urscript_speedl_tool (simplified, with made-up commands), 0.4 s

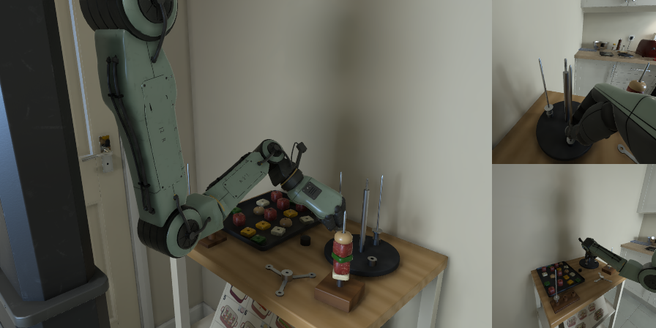R 236 489 972, 43 84 34, 62 0 -78, 0, tips 19 45 149, 22 64 151, 8 54 76, -14 52 67. Base. Camera 584, 0 32 95, 100 1 0

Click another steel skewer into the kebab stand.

speedl(in_tool([-0.005, 0.000, 0.009, 0.00, 0.00, 0.00]), a=5)
rq_move(254)
set_thumb([0.000, 0.000, 0.000])
set_index([0.000, 0.000, 0.000])
set_middle([0.000, 0.000, 0.000])
set_ring([0.000, 0.000, 0.000])
set_base([0.000, 0.000, 0.000])
